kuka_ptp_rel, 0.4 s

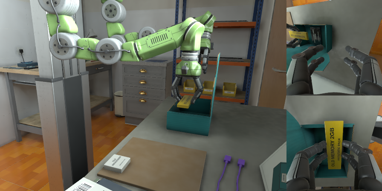R joints -17 5 68 38 56 -143 -108, 547 -60 965, 0 0 -100, -100 -2 0, 37, tips 18 -26 146, 18 27 147, -18 26 146, -18 -26 146. L joints 12 8 85 19 86 -150 -30, 560 209 1047, 1 -37 -93, -2 93 -37, 55, tips 18 36 146, 18 -35 146, -18 -35 146, -18 35 146. Torso joints 741. Base. Camera 682 -833 1189, -37 89 -27, 92 38 1

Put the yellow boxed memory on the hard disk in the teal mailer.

R: PTP_REL {A1 -4.81, A2 6.03, A3 -3.67, A4 -4.99, A5 -3.88, A6 5.24, A7 0.94}
R: GRIP(21.7)
L: PTP_REL {A1 -0.07, A2 -0.22, A3 0.27, A4 0.03, A5 0.02, A6 -0.04, A7 0.11}
L: GRIP(55.1)
